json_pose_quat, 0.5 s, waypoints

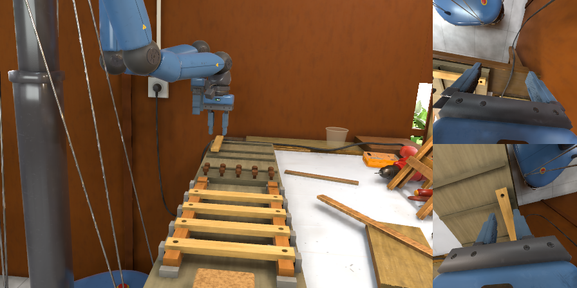R 414 86 98, 0 -1 -100, -96 29 -1, 36. L 364 305 137, 0 -1 -100, 21 98 -1, 94. Base. Camera 241 -1128 349, 13 96 -24, 99 -13 4
{"right": {"position": [0.414, 0.086, 0.098], "rotation": [0.000, 0.594, -0.805, 0.004], "gripper": 0.036}, "left": {"position": [0.364, 0.305, 0.137], "rotation": [0.001, -0.108, -0.994, 0.003], "gripper": 0.094}, "base": [0.000, 0.000, 0.000]}

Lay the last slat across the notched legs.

{"right": {"position": [0.417, 0.116, 0.074], "rotation": [-0.001, 0.622, -0.783, 0.000]}}
